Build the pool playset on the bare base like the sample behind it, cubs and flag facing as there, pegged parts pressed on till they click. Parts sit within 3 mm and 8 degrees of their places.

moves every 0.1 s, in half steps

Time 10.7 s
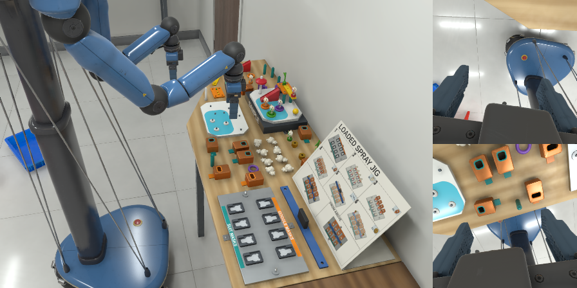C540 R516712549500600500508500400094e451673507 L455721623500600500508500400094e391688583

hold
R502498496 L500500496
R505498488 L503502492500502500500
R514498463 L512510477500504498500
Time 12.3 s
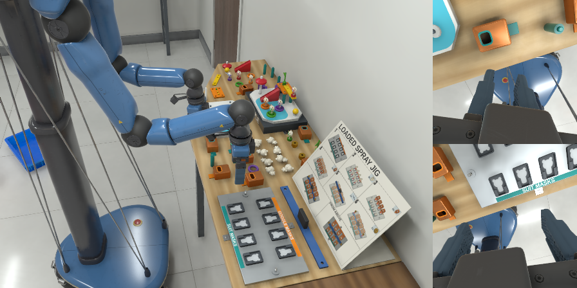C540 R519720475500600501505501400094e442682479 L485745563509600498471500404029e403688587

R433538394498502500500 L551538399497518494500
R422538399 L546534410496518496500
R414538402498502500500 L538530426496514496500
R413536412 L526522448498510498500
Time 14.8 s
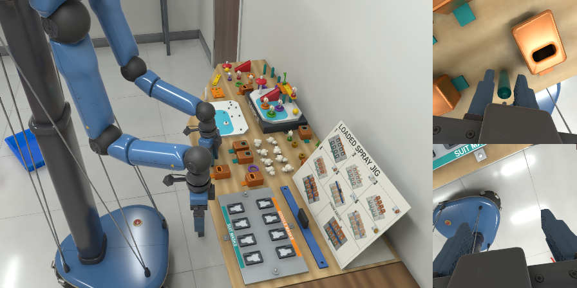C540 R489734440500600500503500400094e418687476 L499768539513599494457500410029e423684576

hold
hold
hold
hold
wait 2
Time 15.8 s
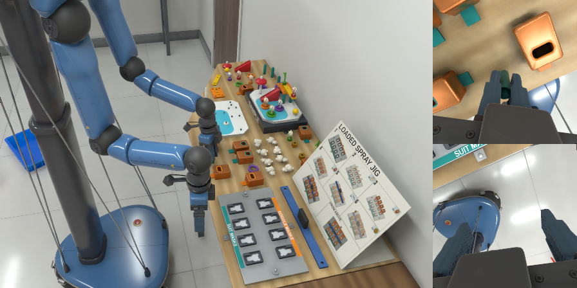C540 R489734440500600500503500400094e418687476 L499762541513599494457500410015e422685577

L515438548500496500500
L522444575500494500500
L528464598500492500500
L532484612502490500500
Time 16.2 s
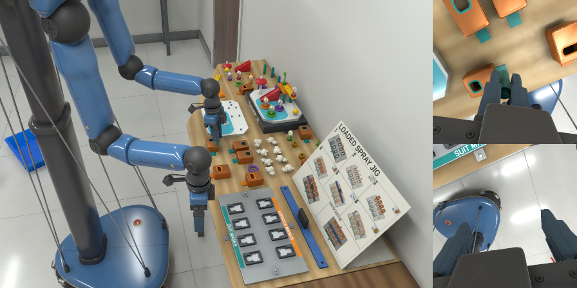C540 R489734440500600500503500400094e418687476 L503752555513599494461499408015e420686582

L534496618502490500500
L536498618502492500500
L534500618502492500500
L536500618502490500500
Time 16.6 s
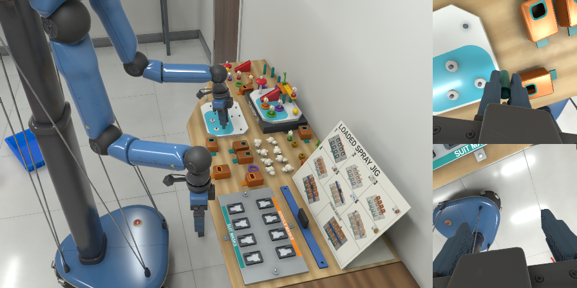C540 R489734440500600500503500400094e418687476 L512751584513599495468499405015e424685587

L534502618500490500500
L536504618500492500500
L536510618502490500500
L536516618502490500500
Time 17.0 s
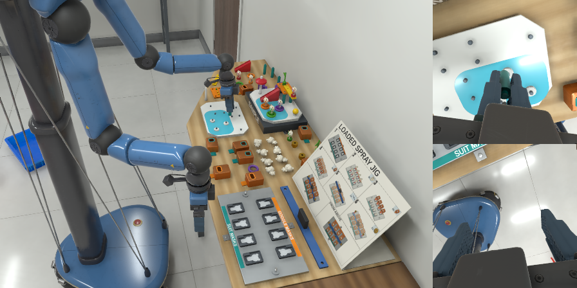C540 R489734440500600500503500400094e418687476 L519753611513599496475499403015e433681595

L534522616502492498500
L532526610502492498500
L528524594502492500500
L522520575500494500500
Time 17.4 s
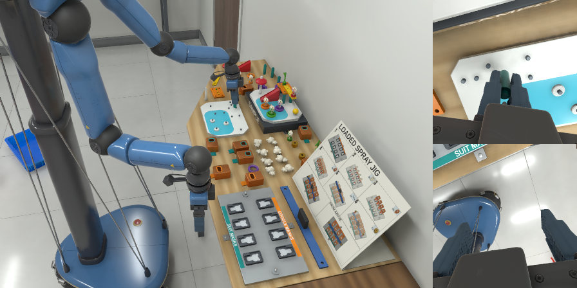C540 R489734440500600500503500400094e418687476 L526759633513599497481499402015e447673606

L513514546
L506506521502498500500
L501502506
hold
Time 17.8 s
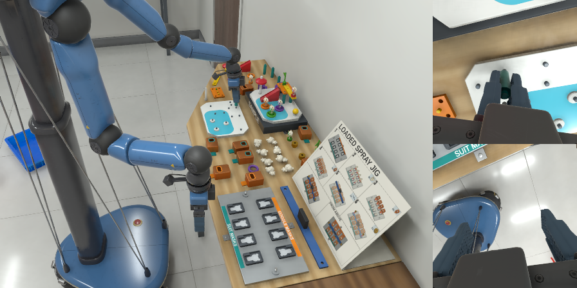C540 R489734440500600500503500400094e418687476 L527760638513599498482500402015e453667611

hold
hold
L500504498
L500508498
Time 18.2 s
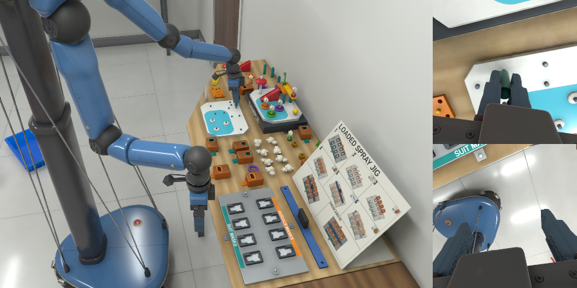C540 R489734440500600500503500400094e418687476 L527761638513599498482500402015e453667611

L500510498
L498512500
L500512500
L500512500
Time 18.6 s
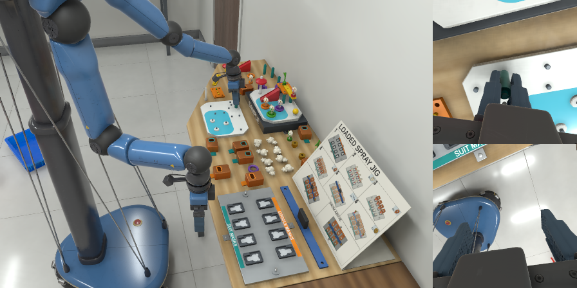C540 R489734440500600500503500400094e418687476 L527763638513599498482500402015e456664612

L500514500
L500514500
hold
L498512500500500500500
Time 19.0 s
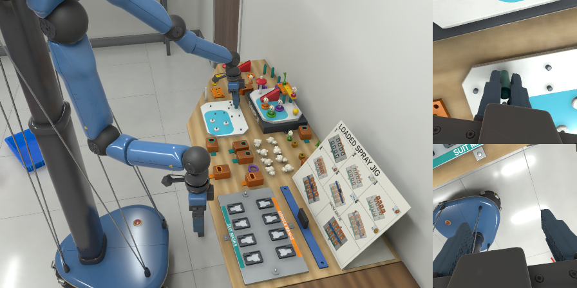C540 R488734440501600500503500400094e418687476 L527764638514599498482500402015e460659614

L498506500
L498500498
hold
L498498498
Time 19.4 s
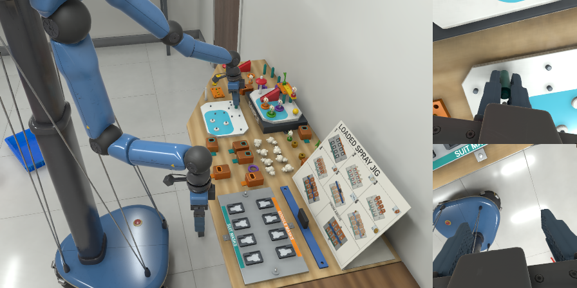C540 R489734440500600500503500400094e418688476 L527764638514599498482500402015e456664612

hold
hold
L500498500500500500511
hold
hold
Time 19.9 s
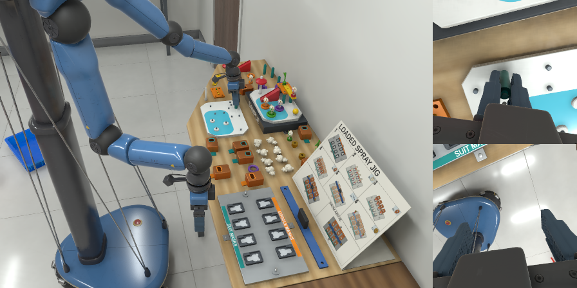C540 R489734440500600500503500400094e418687476 L527764638514599498482500402023e456664612

hold
hold
hold
L500494500
L500482500
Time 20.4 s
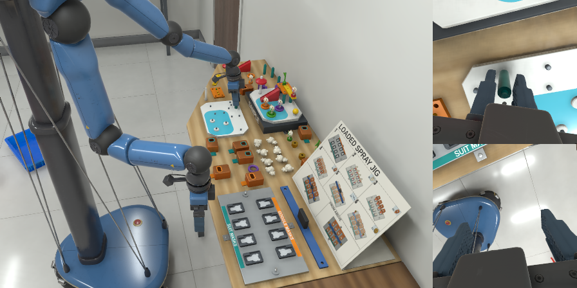C540 R489734440500600500503500400094e418687476 L527763638514599498482500402026e455665612

L498462500
L494444503500498500500
L479442512500496502500
L459452524500492504500
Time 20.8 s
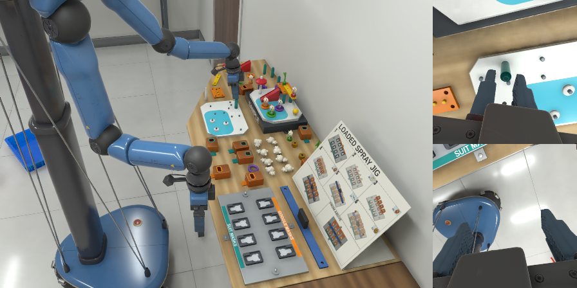C540 R489734440500600500503500400094e418687476 L525753639513599498483500401026e447672609

L433472541501486508500
L409490557501482510500
L397502563501480512500
L394508565501478512500
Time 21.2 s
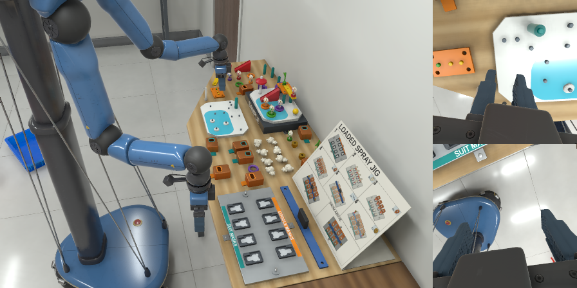C540 R489734440500600500503500400094e418687476 L507749650507600500496500400026e435678609

L408514554499480510500
L425518542499486510500
L455514527501492506500
L478508514502496504500
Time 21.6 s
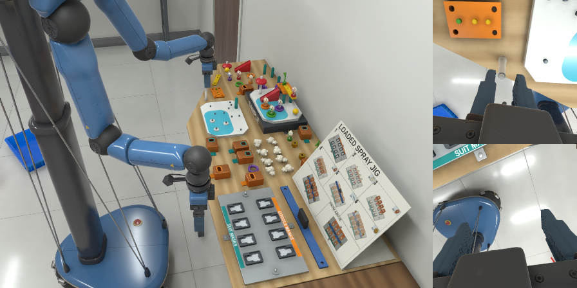C540 R489734440500600500503500400094e418687476 L491753659501600500507500400026e428680611

L493504505
hold
hold
hold
L498502500
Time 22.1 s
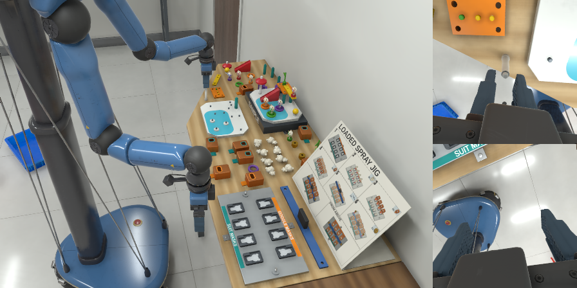C540 R489734440500600500503500400094e418687476 L490753660500600500508500400026e428680611

L498506500
L500518498
L500528498
L500538498
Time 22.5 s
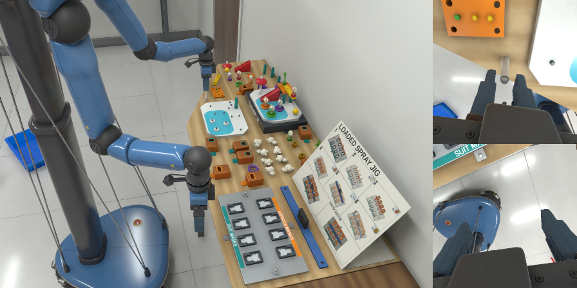C540 R489734440500600500503500400094e418687476 L490758660500600500508500400026e429680611

L500544500
L500542500
L500534500
L500520500
